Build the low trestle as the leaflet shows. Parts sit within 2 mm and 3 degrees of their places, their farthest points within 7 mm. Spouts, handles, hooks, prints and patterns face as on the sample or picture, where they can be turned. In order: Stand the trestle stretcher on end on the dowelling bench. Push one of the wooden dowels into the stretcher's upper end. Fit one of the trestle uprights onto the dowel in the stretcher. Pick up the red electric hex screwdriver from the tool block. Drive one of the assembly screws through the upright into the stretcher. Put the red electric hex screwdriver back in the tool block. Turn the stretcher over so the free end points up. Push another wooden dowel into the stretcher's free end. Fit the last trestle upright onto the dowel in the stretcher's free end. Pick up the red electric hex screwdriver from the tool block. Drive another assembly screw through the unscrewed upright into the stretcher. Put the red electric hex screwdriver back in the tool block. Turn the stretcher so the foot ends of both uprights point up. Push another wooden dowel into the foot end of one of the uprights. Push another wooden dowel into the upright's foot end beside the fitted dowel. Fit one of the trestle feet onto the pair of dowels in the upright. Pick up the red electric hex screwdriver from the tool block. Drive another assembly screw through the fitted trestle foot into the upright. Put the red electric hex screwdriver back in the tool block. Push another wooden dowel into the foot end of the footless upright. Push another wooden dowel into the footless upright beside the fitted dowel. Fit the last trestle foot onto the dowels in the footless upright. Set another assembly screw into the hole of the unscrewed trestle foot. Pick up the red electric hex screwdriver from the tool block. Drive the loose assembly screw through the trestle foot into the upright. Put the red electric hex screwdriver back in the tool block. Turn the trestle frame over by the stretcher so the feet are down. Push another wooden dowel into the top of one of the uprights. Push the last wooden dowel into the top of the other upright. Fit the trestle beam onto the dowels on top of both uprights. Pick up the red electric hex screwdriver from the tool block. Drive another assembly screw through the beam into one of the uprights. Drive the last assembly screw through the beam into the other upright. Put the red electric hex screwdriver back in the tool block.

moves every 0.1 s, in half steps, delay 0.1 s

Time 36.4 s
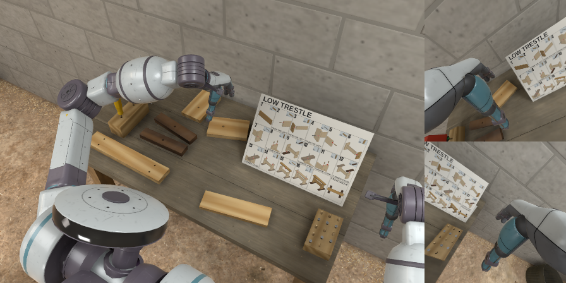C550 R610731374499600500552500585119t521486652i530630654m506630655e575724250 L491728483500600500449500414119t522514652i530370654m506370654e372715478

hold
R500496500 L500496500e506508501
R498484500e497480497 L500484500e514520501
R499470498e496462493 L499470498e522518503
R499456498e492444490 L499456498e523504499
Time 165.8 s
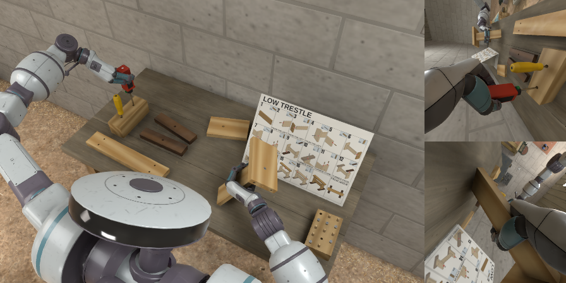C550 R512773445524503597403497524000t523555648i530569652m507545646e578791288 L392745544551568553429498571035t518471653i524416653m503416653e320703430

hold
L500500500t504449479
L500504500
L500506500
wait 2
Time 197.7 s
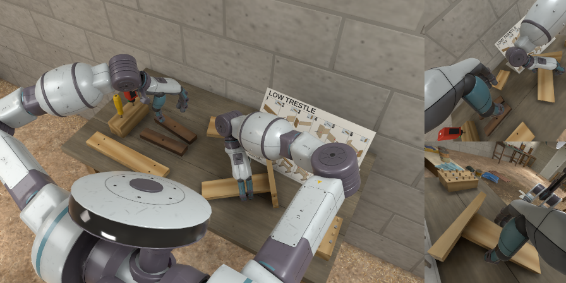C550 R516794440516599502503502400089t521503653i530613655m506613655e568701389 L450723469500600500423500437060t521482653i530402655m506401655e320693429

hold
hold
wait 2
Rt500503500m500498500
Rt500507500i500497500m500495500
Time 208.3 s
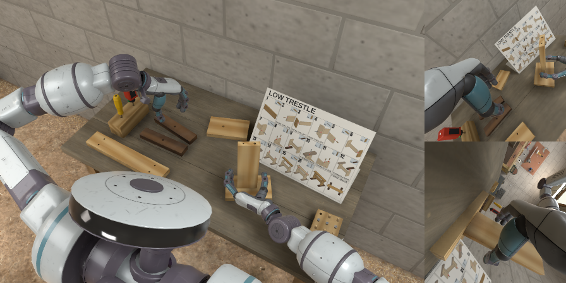C550 R515780440504502600400500504099t522499653i530617655m506618655e609746300 L450723469500600500423500437060t521482653i530402655m506401655e320693429

Rm500498500
hold
R500494490
R498486473
R497478454499502504500
R494472441497502512500
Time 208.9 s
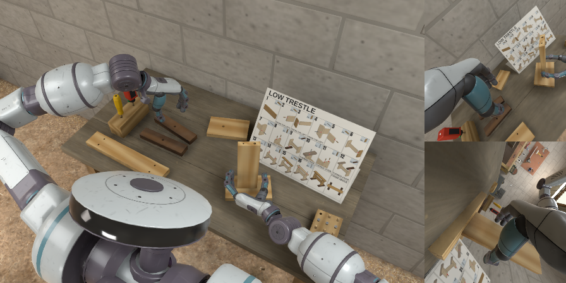C550 R515779436505502600400500505098t522499653i530617655m506617655e610744295 L450723469500600500423500437060t521482653i530402655m506401655e320693429

R492474447493502519500
R493482468492502527500
R493490486492502533500
R496496493491504537500
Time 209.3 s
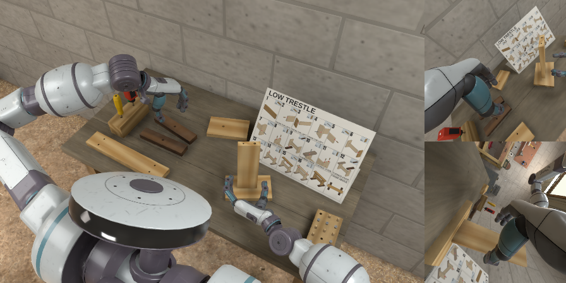C550 R514774427506509599402484507098t522499653i530617655m506617655e610744287 L450723468500600500423500437060t521482653i530402655m506401655e320693429

R495496495491502537500
R498496493494502535500e497508497
R498496493494502535500
R499498494494502535500
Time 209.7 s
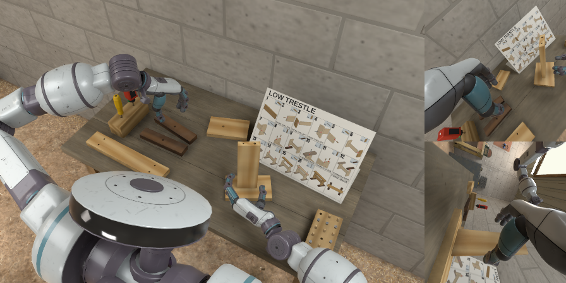C550 R513773425504517598412455511098t522499653i530617655m506617655e609746286 L450723469500600500423500437060t521482653i530402655m506401655e320693429

R499500494494500535500
R501500494494500535500
R501498494494500535500
R503498495494500535500
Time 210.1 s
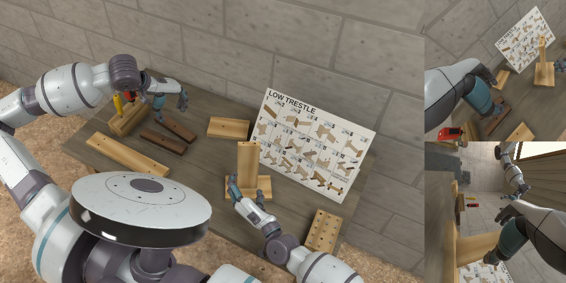C550 R513773424498523597427433515098t522499653i530617655m506617655e608748284 L450723469500600500423500437060t521482653i530402655m506401655e320693429

R505500495495500536500
R506500493495500536500e498504500
R506498493495500536500
R508498494495500536500
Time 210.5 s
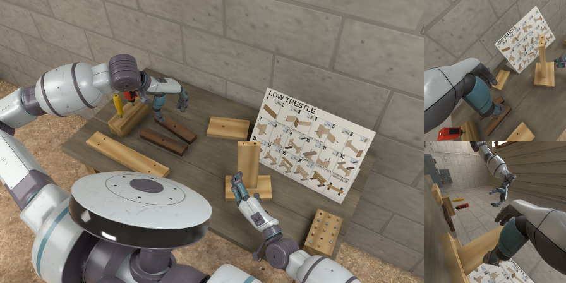C550 R514773422492526596445418517098t522499653i530617655m506617655e607749284 L450723469500600500423500437060t521482653i530402655m506401655e320693429

R510498492495502536500
R511496490495502536500
R513494489497502536500
R517494490497504536500
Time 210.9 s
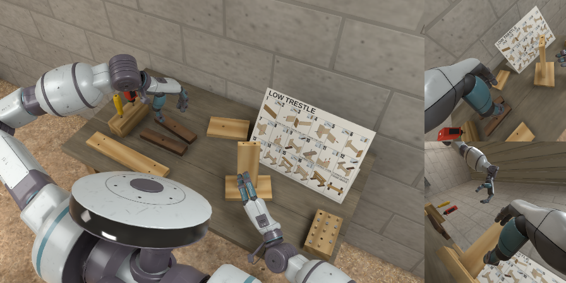C550 R516772420485526595470407521098t522499653i530617655m506617655e606751281 L450723469500600500423500437060t521482653i530402655m506401655e320693429

R519492490497506536500
R521492489497508536500e496506491
R521490489498508534500
R523488491496508534500
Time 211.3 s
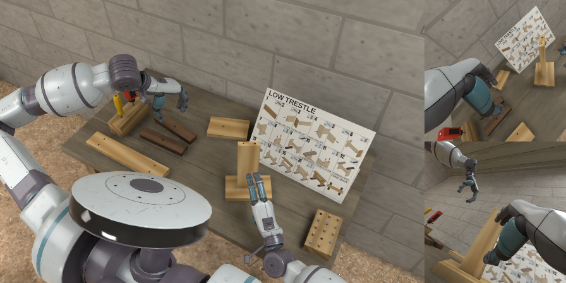C550 R520771418482524595498403524098t522499653i530617655m506617655e605753279 L450723469500600500423500437060t521482653i530402655m506401655e320693429

R522488495495508536500
R517488498495506536500
R512490501495502536500
R509492504497500536500
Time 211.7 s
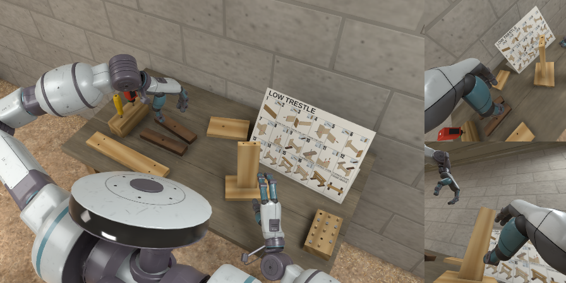C550 R524768417480522595525407527098t522499653i530617655m506617655e604754277 L450723469500600500423500437060t521482653i530402655m506401655e320693429

R507496506497500536500
R502498507495500536500
R500498508495500536500e495514513
R498498508497500536500
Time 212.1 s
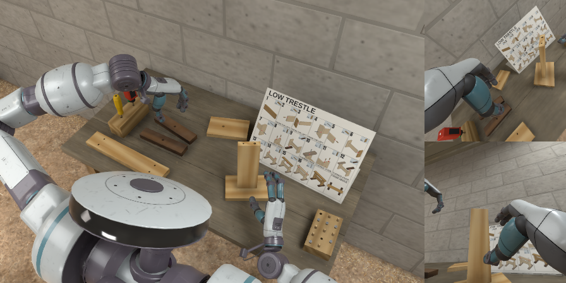C550 R525767418473519595549418530098t522499653i530617655m506617655e603758279 L450723469500600500423500437060t521482653i530402655m506401655e320693430

R496500509497500536500
R494502509497502536500
R492502508497502536500
R494502509497502536500
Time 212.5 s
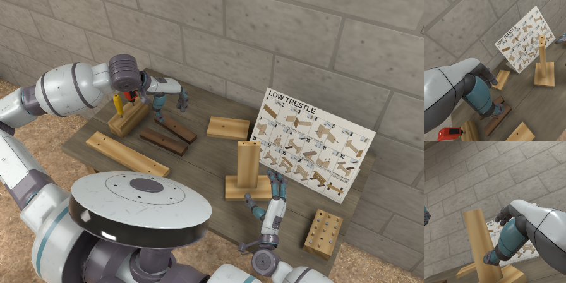C550 R524767420469511594572439532098t522499653i530617655m506617655e600763281 L450723469500600500423500437060t521482653i530402655m506401655e320693429

R493500511498504534500
R491502510498506534500e482532524
R489502510497508536500e479534528
R489502510495510536500e475540527
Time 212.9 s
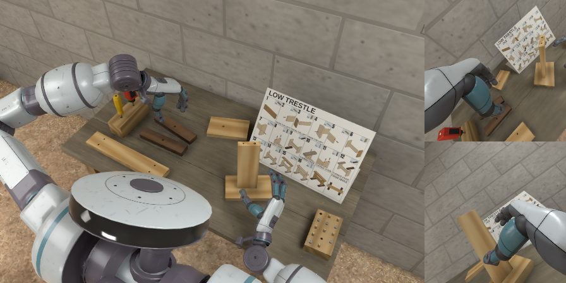C550 R522767422469505595586458530098t522499653i530617655m506617655e596770286 L450723469500600500423500437060t521482653i530402655m506401655e320693429

R487504511494510534500e471544528
R487504511494512534500e468544529
R487502509496512534500e466542531
R487502509496512532500
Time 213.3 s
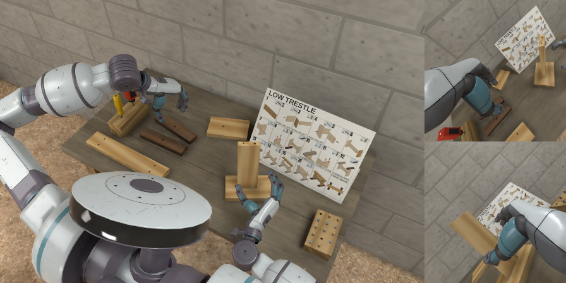C550 R520767425476501597596484524098t522499653i530617655m506617655e589779292 L450723469500600500423500437060t521482653i530402655m506401655e320693430

R490502514496510526500
R492500525496506516500
R494500523499502506500
R497500512
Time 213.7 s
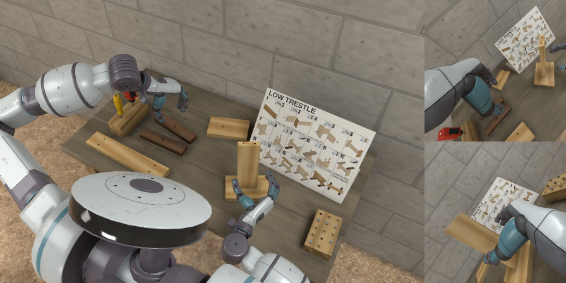C550 R518767429481500598598500519098t522499653i530617655m506617655e584785298 L450723469500600500423500437060t521482653i530402655m506401655e320693430

hold
hold
hold
hold
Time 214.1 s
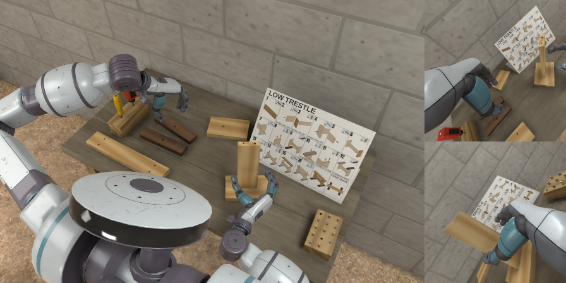C550 R518767429481500598598500519098t522499653i530617655m506617655e584785299 L450723469500600500423500437060t521482653i530402655m506401655e320693430

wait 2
R497500520
R494500542498500501500
R491500555
R490502559e483508555
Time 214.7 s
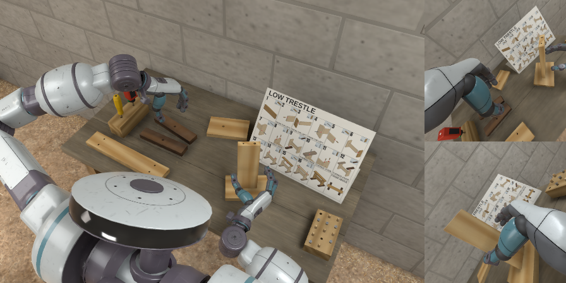C550 R517767435481501598598501519098t522499653i530617655m506617655e581787305 L450723468500600500423500437060t521482653i530402655m506401655e320693430

R490500559e482506557
R489500555t500504500i500498500m500499500e482506551
R490500549t500507500i500495500m500495500e481504543
R493500539t500507500i500495500e486502534
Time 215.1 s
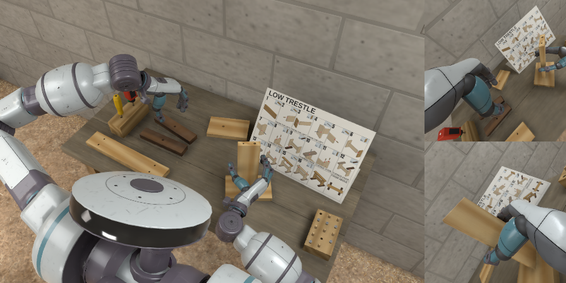C550 R514767448482501598598501518095t522501653i530616655m506617655e578788316 L450723469500600500423500437060t521482653i530402655m506401655e320693430

R497500522t500507500i500495500m500495500
R498500508t500506500i500495500m500495500
Rt500506500i500495500m500495500
Rt500505500i500495500m500495500
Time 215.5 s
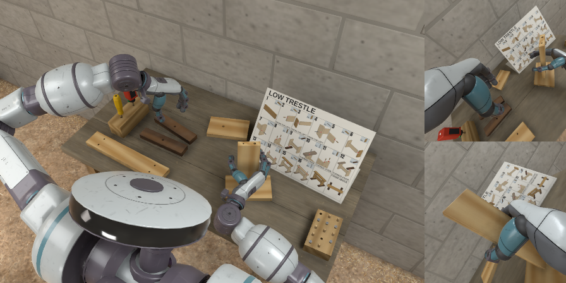C550 R514767452481501598598501519080t522509653i530609655m506610655e577789318 L450723469500600500423500437060t521482653i530402655m506401655e320693430

Rt500505500i500495500m500495500
Rt499505500i500495500m500495500
Ri500495500m500495500
Rt500504500i500495500m500495500
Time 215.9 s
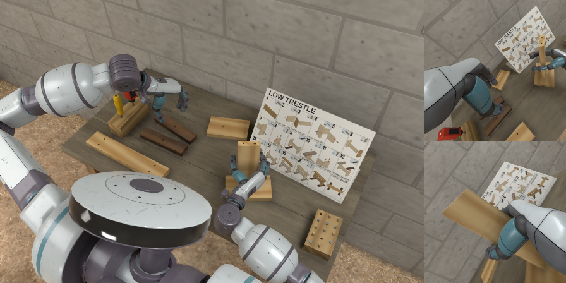C550 R514768452481501598598501519068t521515653i530603655m506604655e577788318 L450723469500600500423500437060t521482653i530402655m506401655e320693430

Rt500504500i500495500m500495500
Ri500495500m500495500
Rt500498500i500495500m500495500
Ri500495500m500495500
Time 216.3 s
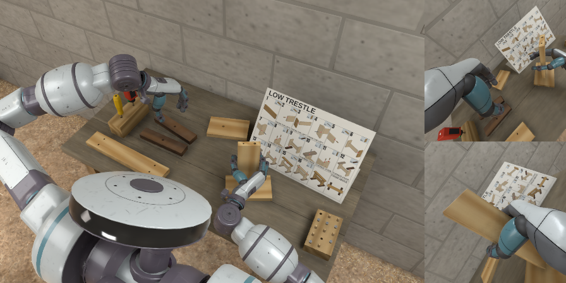C550 R514768452482501598598501518058t521518653i530597655m506597655e577789318 L450723469500600500423500437060t521482653i530402655m506401655e320693429

Ri500499500m500494500
Ri500501500m500495500
Rm500494500
Rm500495500
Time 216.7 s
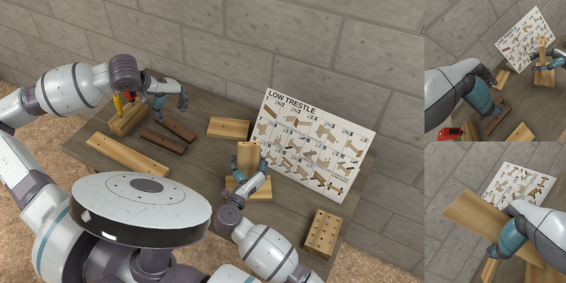C550 R514768452481501598598501519057t521516653i530595655m506591655e577788318 L450723469500600500423500437060t521482653i530402655m506401655e320693430

Rm500494500
Rm500494500
Rm500494500 Lt500502500i499497500m500503499
Rm500494500 Lt500510501i497488501m500519490
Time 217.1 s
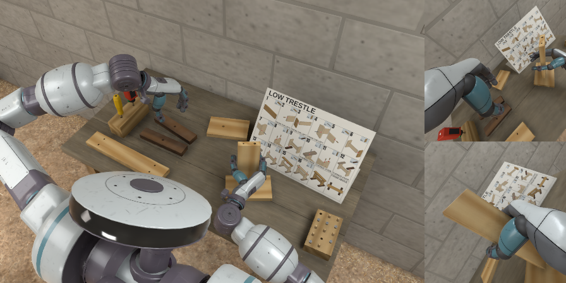C550 R514768452481501598598501519053t521516653i530595655m506583655e577788318 L450723469500600500423500437060t521482653i530402655m506401655e320693430

Rm500494500 Lt500521501i495477501m501533473
Rm500494500 Lt500526499i493478499m502538455
Rm500494499 Lt500521497i494482496m502523452
Rm500494499
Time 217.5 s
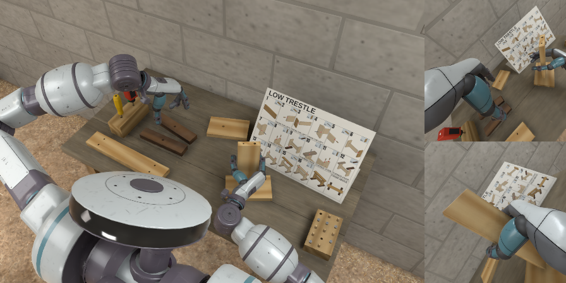C550 R514768452481501598598501519049t521516653i530595655m506576655e577788318 L450723469500600500423500437076t521507654i523378655m507442616e320693430

Rm500495500 Li499493498
Rt500503500m500501500 Lm500501496
Rt500507500i500498500m500501500
Rt501521498i500488498m500496497
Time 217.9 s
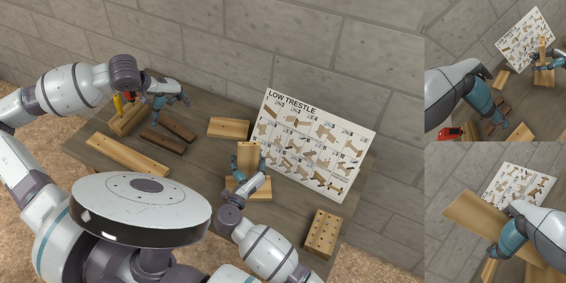C550 R514768452481501598598501519047t521516653i530595655m506572654e577788318 L450723469500600500423500437085t521514652i522371653m508446594e320693430

Rt503539492i500476495m500489495
Rt505550483i500469490m501483491
Rt504545484i500475492m501485493
Ri500481495 L505500497t500492502i500502501
